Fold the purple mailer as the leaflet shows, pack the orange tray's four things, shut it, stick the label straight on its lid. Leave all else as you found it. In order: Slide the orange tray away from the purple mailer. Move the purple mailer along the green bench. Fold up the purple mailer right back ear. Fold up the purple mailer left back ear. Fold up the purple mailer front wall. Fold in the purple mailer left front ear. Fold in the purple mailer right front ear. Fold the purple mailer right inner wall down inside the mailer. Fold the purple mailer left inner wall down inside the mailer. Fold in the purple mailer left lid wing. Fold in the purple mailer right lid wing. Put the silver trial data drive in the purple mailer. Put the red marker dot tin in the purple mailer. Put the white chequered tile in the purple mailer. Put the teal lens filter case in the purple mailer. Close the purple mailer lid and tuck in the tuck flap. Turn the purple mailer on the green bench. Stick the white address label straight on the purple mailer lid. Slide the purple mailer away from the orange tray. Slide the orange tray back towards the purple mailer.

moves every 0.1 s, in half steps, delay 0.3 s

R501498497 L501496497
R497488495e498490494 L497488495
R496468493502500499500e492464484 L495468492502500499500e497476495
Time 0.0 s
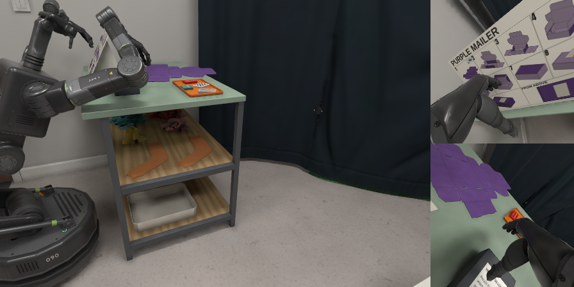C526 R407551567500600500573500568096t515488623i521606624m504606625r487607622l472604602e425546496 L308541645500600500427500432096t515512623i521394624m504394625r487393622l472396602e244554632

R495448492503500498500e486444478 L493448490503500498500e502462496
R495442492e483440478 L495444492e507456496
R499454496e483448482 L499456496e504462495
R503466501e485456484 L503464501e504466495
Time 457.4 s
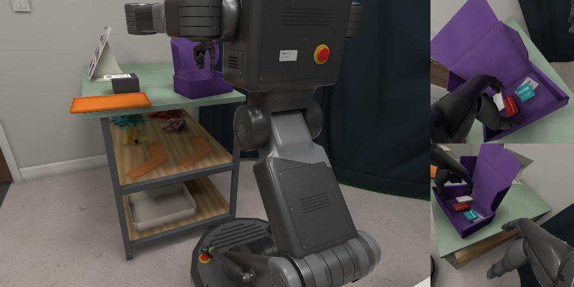C526 R541539586491598482411500546095t515493624i524601626m506604625r490540566l479539559e630497539 L491549548503600503561500421067t515494625i524413625m506413625r490460566l479461559e437502483

R436392516508522495500t500514500i500488500m500488500 L389500484513500480500e440512365
R415416508510520493500t500513500i500488500m500488500 L406512524514500481500e465512406
R394436503510520493500t500509500i500490500m500488500 L435518550516500480500
R383456500510522493500t500505499i500497499m500496499 L468518543510500486500
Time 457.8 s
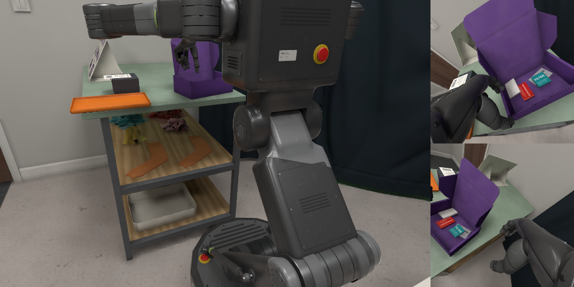C526 R532514590492599490420500560065t515507624i524586625m506588625r490540566l479539559e620483541 L474547530517598513561500421067t515494625i524413625m506413625r490460566l479461559e418503456

R379462498509522496500t500498500i500499500m500499500e374456487 L489506519
R377468492509520496500t500499500i500499500m500499500e369466476
R378472489508516497500t501511498i499493499m500492498r500500499l500500499e358478466
R383498479506508498500t500501500i500499500m500499500r500500501l500500501e372498465
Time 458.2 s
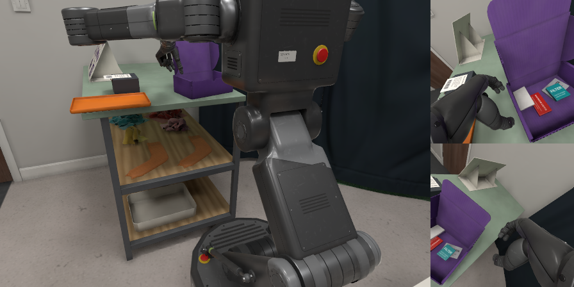C526 R511500592496600497430499572039t515521624i524574625m506575625r490540566l479539559e598472542 L459551538530593522561499421067t515494625i524413625m506413625r490460566l479461559e413506443

R394528469t500504500i500498500m500498500r500501500l500499500e395514468
R434532476t500495501i501502501m500502501r500500501l500500501
R476512489 L506496501
Ri500501500
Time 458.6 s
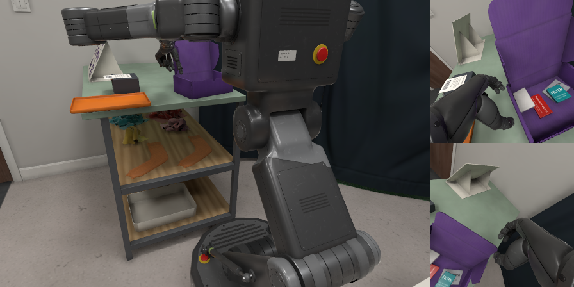C526 R482496589498600502439497579032t515525624i523571625m506572624r490540566l479539560e564468534 L459551538530593522561500421067t515494625i524413625m506413625r490460566l479461559e413507443

Rt500499500
hold
hold
hold
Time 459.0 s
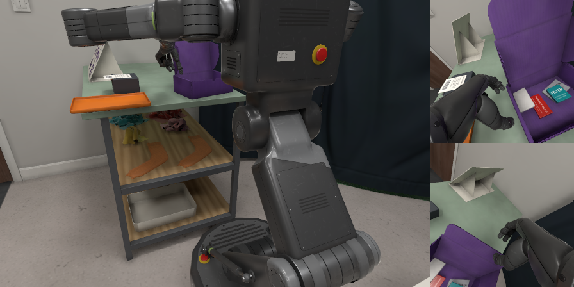C526 R476499587498600503439497579036t515521624i524572625m506572625r490540566l478539560e562469533 L459551538530593522561500421067t515494625i524413625m506413625r490460566l479461559e413507444

Lt500503500i498496501m499509498
Lt500509500i496489501m499526486
Lt500515499i494488500m499541464
Lt500515498i494487497m500532457
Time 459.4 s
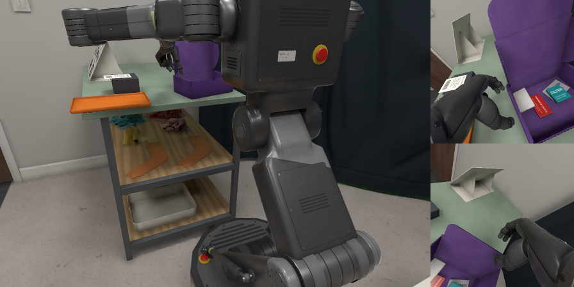C526 R475499587498600503439497579036t515521624i524572625m506572625r490540566l478539560e562469533 L459551538530593522561500421067t515494625i524413625m506413625r490460566l479461559e413507444

Lm501516469
Li497495498m501504487
Li499498500m501501493
hold
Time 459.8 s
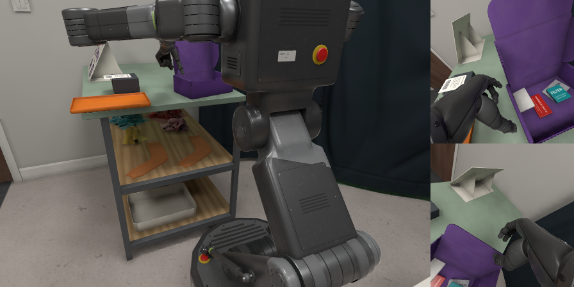C526 R476499587498600503439497579036t515521624i524572625m506572625r490540566l478539560e562469533 L459551538530593522561500421067t515508624i518399625m505453592r490460566l479461559e413507444

hold
hold
R507516496504500502500 L511508505
R508534495506500506500 L518516510
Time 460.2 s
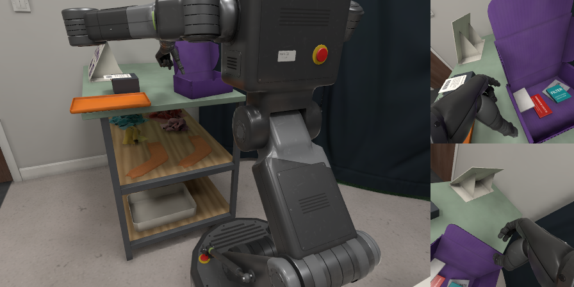C526 R476499587498600503439497579036t515521624i524572625m506572625r490540566l478539560e562469533 L459551538530593522561500421072t515512623i515394624m506456575r490460566l479461559e413507444

R510536493506500506500 L520522513
R508526495 L520522513
R506524494504500502500 L514520507
R504522492502500503500 L507518503
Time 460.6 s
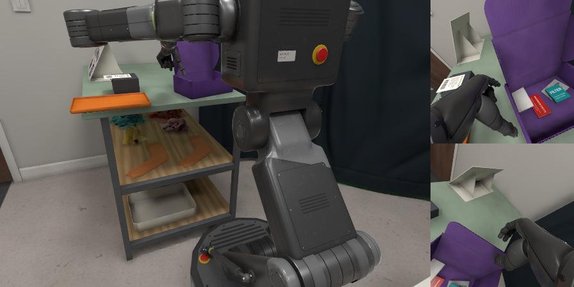C526 R476503587496600505439494579036t515521624i524572625m506572625r490540566l478539560e565470535 L461553539530593522561499421072t515512623i515394624m506456575r490460566l479461559e414508446

R504512495502500503500 L504518499
L506518501
hold
Li499501500
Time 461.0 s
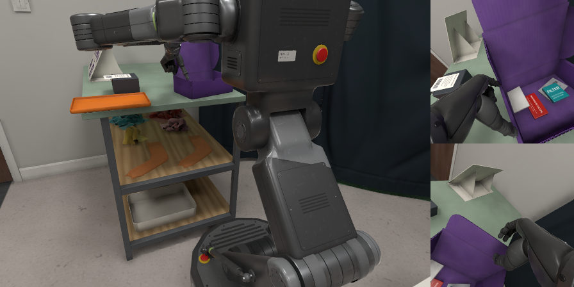C526 R477509586494600508439490579036t515521624i524572625m506572625r490540566l478539560e570472538 L463558542530593522561499421072t515512623i515394624m506456575r490460566l479461559e415510448

Lt499498501
Rt500503500i500498500m500498500 L506514498
Rt500505500i500496500m500496500 Lt499497501
Ri500496500m500496500
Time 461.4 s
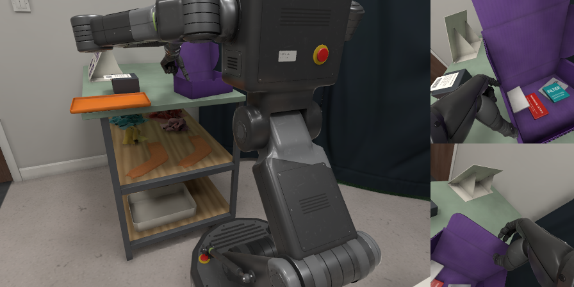C526 R477509585493599509439489579036t515521624i524572625m506572625r490540566l478539560e570473538 L463558542530593523561500421074t516514622i516394624m506456575r490460566l479461559e415511448

Rt500504500i500496500m500496500 L505514497t499497501
Rt500504500i500496500m500496500 Lt499496501
Ri500496500m500496500
Rt499504500i500496500m500496500 Li499502500
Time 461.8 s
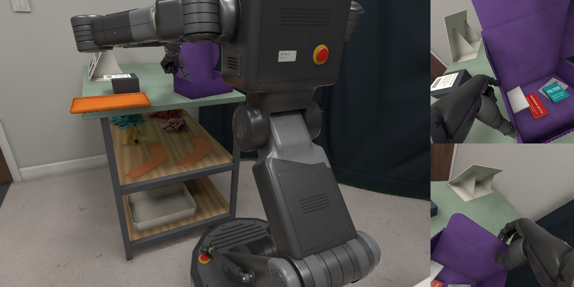C526 R477509586493599508439489579029t515525624i524569625m506569625r490540566l478539560e570473538 L463558542530593523561500421074t515514623i515394623m506456575r490460566l479461559e415511449

Rt499504500i500496500m500496500 Lt499496501
Ri500496500m500496500 Li499503501
Rt500504500i500496500m500495500 Lt499495501i500504501
Rt500504500i500495500m500495500 Li500506502
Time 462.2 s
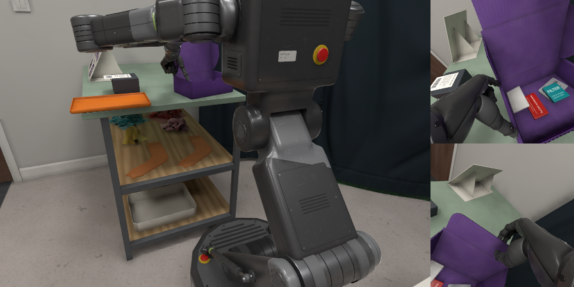C526 R477509586493599508439489579020t515529624i524564625m506564625r490540566l478539560e570473538 L463558542530593523561500421073t515513623i515394623m506456575r490460566l479461559e415511449

Rt500504500i500495500m500495500 Li500508502
Rt500504500i500495500m500495500 Lt499494501i500509503
Rt500504500i500495500m500495500 Li500511503
Rt500504500i500495500m500495500 Li500512503
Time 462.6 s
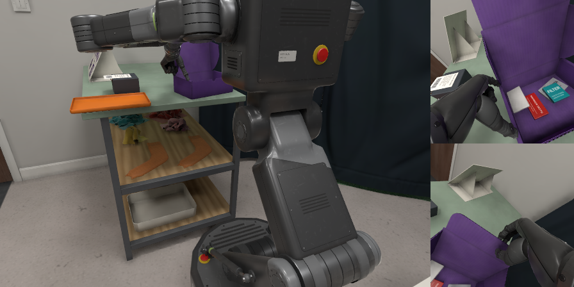C526 R477509586493599508439489579010t515534624i524559625m506559625r490540566l478539560e570473538 L463558542530593523561500421073t515514622i515394623m506456575r490460566l479461559e415511449

Ri500496500m500496500 Li500513503
Rt501512496i498495498m499495497r500500498l500500498
Rt503525488i497489494m499490493r500500497l501500497 Lt498495501
Rt505534482i496485492m498485490 Li499513503
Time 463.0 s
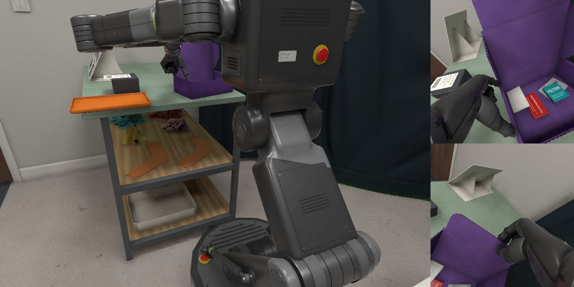C526 R477509586493599508439489579001t515538625i524554626m506554626r490540566l478539560e570473538 L463558542530593523561500421072t516513622i516396624m506456575r490460566l479461559e415511448

Rt505532483r500500497l501501497
Ri496483492m498484491r500500497
Rt504531484l501500498 Li500512503
Rr500500497l500500498 Lt498494501
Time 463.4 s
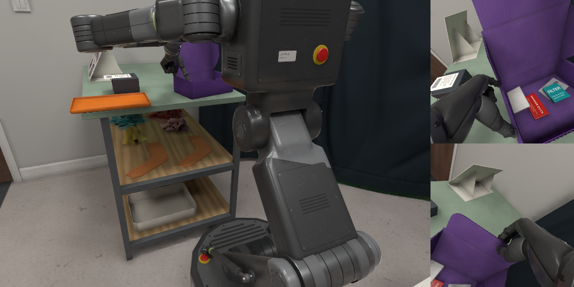C526 R477510586494599508439489579000t515541624i524553625m507553625r490540564l479539558e570473538 L463558542530593523561500421072t516513622i515397624m506456575r490460566l479461559e415511448

hold
Ri503482492r500501497l500500498
hold
Rr500501498l500501498
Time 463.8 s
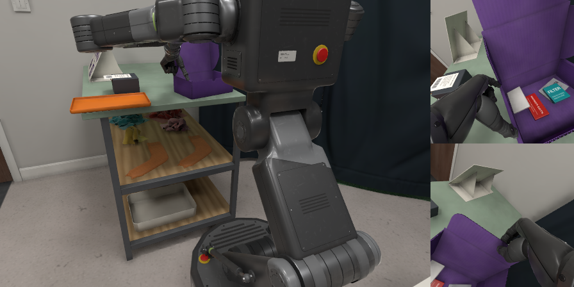C526 R476510585493599508439489578000t513541623i517553625m504553625r490540561l479540555e570473538 L463558542530593524561501421072t516513622i515397624m506456575r490460566l479461559e415511448

hold
hold
Rt504531484i499483492r500501499l500501499
Lt497494501
Ri498484493
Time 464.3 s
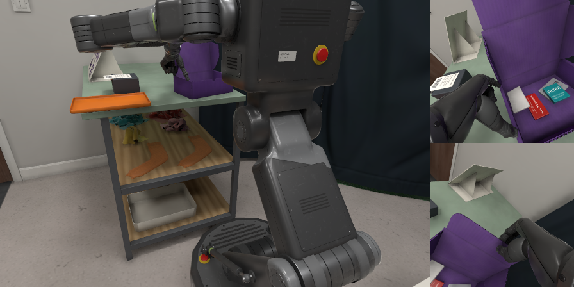C526 R477510585493599508439489578000t514541623i520553625m504553625r490541557l478541552e570473538 L463558542530593523561500421071t515513622i515397624m506456575r490460566l479461559e415511449

R503498498505500504500i494487494r499501499
R502498496515500512500
R506498494525500520500
R512498490530500523500e556486509
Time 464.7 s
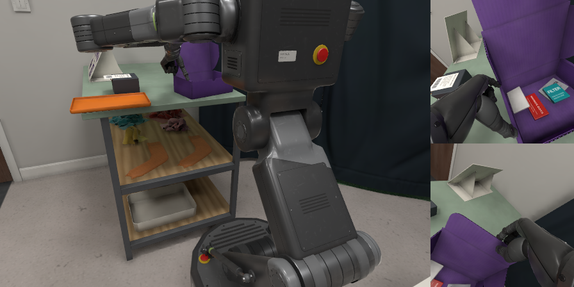C526 R477509586493599509439489579000t516540624i528551625m504552625r490542557l478542551e570473538 L463558542530593523561500421071t515513622i515397624m506456575r490460566l479461559e415511449

R516500485530500523500t502531484i494485493m500484490r500501500
R518500481530500523500
R519502478531498525500
R521506474533498524500
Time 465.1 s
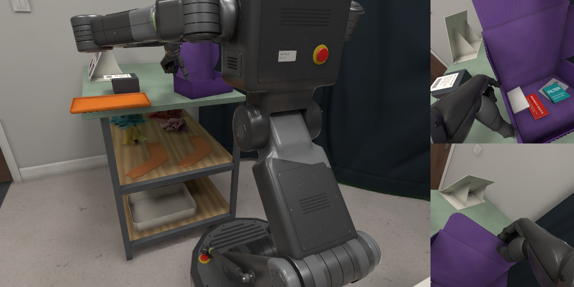C526 R478509585480594527442467575000t516540624i526552625m504553625r490542556l478542551e579471540 L463558542530593523561500421071t515513622i515397624m506456575r490460566l479461559e415511448

R525510472534500526500
R523514470535500527500 Lt499496501
R523520470534498526500i491484492e526556514
R522526471533498524500e518560512
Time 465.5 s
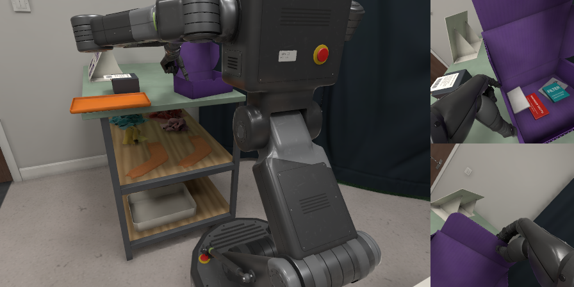C526 R481509580465581547450441564000t517540624i529552625m507552625r490543556l478542551e589474542 L463558542529593524561501421069t514511622i515398625m506456575r490460566l479461559e415511448

R519526478526500521500e511554510
R512520490515500512500t503529485i501481491
Lt499497500
hold
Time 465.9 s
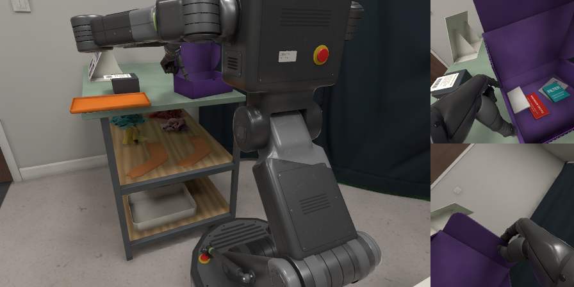C526 R485511574451560563463420547000t514542623i518554625m507554625r490543556l478542551e595484545 L463558542529593524561501421069t515511623i515398625m506456575r490460566l479461559e415511448

hold
R501510504 Lt499496501
hold
Rm497482489
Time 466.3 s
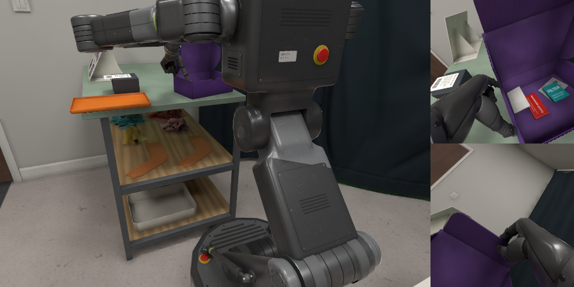C526 R486512573448555565466417543000t515542623i521554625m507554625r490543556l478542551e596488546 L463558542529593524561501421069t515511622i515398625m506456575r490460566l479461559e415511448

Lt500496501
hold
hold
Rt502528486m498481488
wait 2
R509520496509500506500
R517530489516498513500 Lt500497500
R517538489519498514500
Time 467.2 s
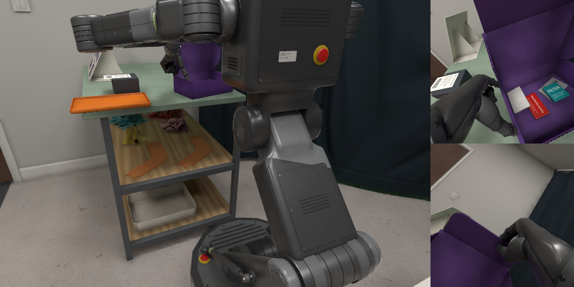C526 R486512573448555565466417543000t514542623i521554625m505554625r490543556l478542551e596488546 L463558542529593524561501421069t515511623i515398625m506456575r490460566l479461559e415511448

R512542492519502514500
R509544496516502513500e488548500
R507544500516502513500e487542499
R505542504515502512500
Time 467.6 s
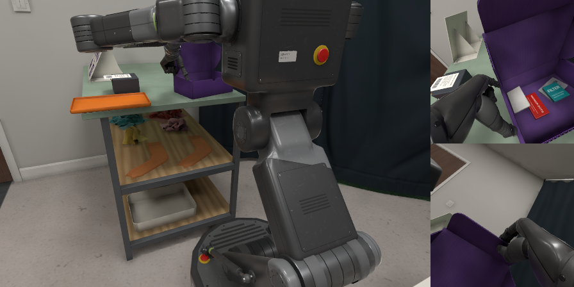C526 R489515570442542570473409532000t514542623i521554625m505554625r490543556l478542551e598495546 L463558542530593524561501421069t515511622i516397625m506456575r490460566l479461559e415511448

R503542505514502510500
R503530505t502529485i499483492m500483490 Li499511502
R503518505501502502500
hold
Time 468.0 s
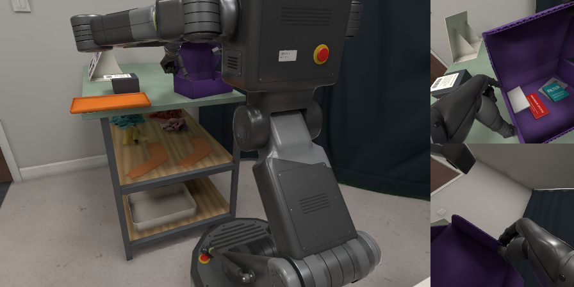C526 R489521569439526575483404521000t514541624i520553625m505553624r490543556l478542551e595504546 L463558542530593524561501421069t515511622i516397625m506456575r490460566l479461559e415511448

Ri498485493
R502508506
Rt501530484i499484492
Ri502481491
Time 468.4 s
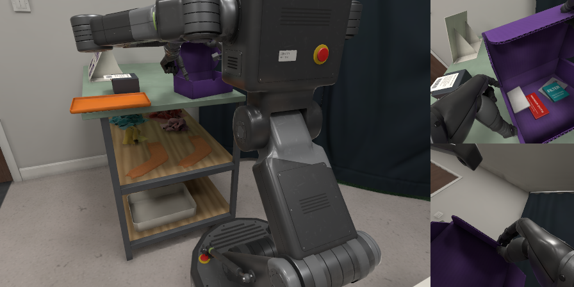C526 R490523569438523575486403518000t514540624i521552625m505552624r490543556l478542551e594507546 L463558542530593523561501421069t515511622i515397624m506456575r490460566l479461559e415511448

Ri500483492
Rt501532484i495491496m500485491
Ri496489495 Lt500497501
hold
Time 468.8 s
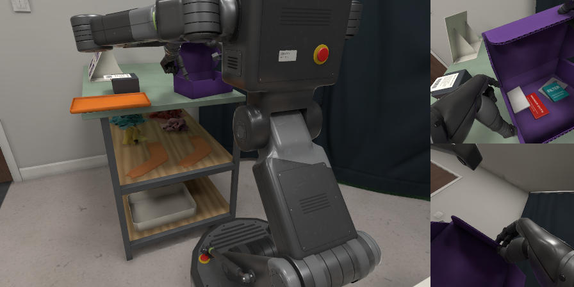C526 R490523569438523575486403518000t514539624i525551624m505551624r490543556l478542551e594507546 L463558542530593523561501421069t515511622i515397624m506456575r490460566l479461559e415511448

Ri497486494
hold
R502510506
R501518509503502501500
R501526509507502503500 Lt500496501
R500524507504502502500
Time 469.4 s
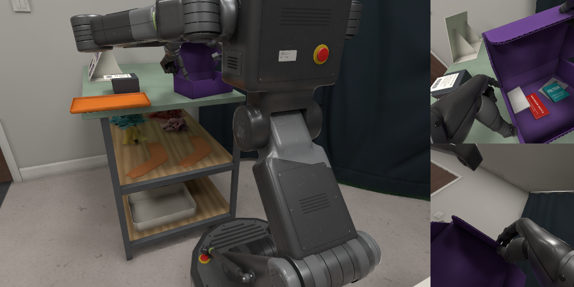C526 R489523569438523575486403518000t514540624i523552625m505552624r490543556l478542551e594507546 L463558542529593524561501421069t515511622i515398624m506456575r490460566l479461559e415511448

R502516506 Lt500497501
R502504506490502492500
R503494505484502487500e512474504
R503490505482502483500
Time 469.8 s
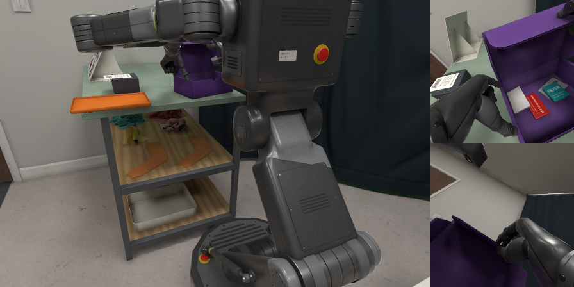C526 R489525570438518576489402514000t514540624i524552625m505553624r490543556l478542551e593510546 L463558542530593524561501421069t515511623i515398624m506456575r490460566l479461559e415511448

R503488505481502482500 Lt500497500
R502486506481502482500
R499486510479500483500e508458502 L508514497
R498484511479500483500 L508502497t500496501
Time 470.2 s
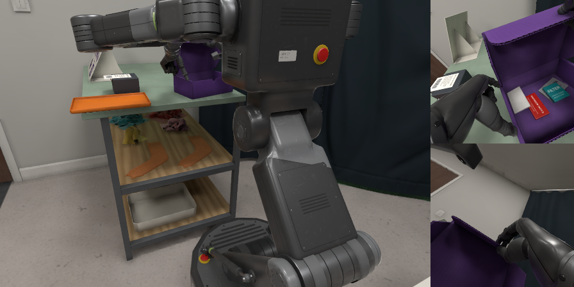C526 R489523570439527574483404521000t513540624i524552625m505553624r490543556l478542551e595506546 L463558542529593524561501421069t515511623i515398624m506456575r490460566l479461559e415511448

R498482511479502483500t501524489i497489495m500488493 L508492497
R498478511473500477500t500508497i499496499m500496498 L511490495499496498500
R498476508465496473500t500499500i500501500m499500500e510434493 L513494494500492500500t500503500
R499476506461496473500t500499500i500502500m498501500e505424489 L511502495t500504500
